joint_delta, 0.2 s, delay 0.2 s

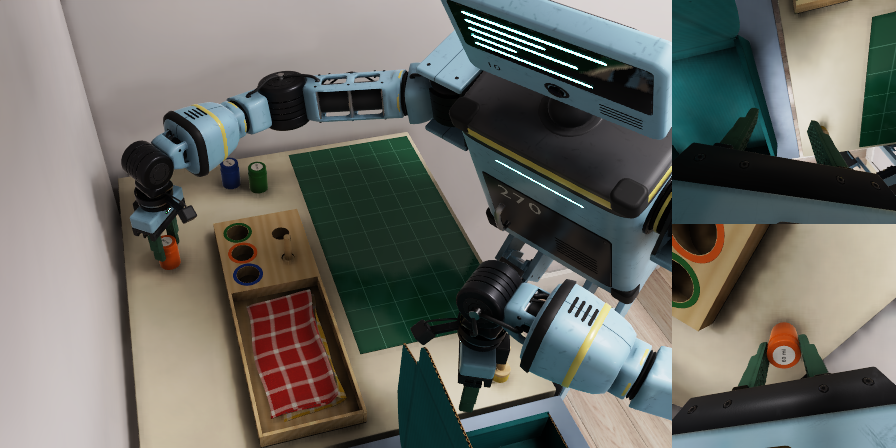R joints 101 58 -69 60 79 -91 68, 570 -545 50, 0 0 -100, 92 38 0, 40. L joints 119 31 -87 111 91 -93 -154, 452 97 129, 1 -1 -100, -81 -59 0, 69. Torso joints 383. Base. Camera 1044 388 1066, -52 -50 -69, -70 71 1

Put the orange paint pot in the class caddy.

R511574532690525431614490 B500500500
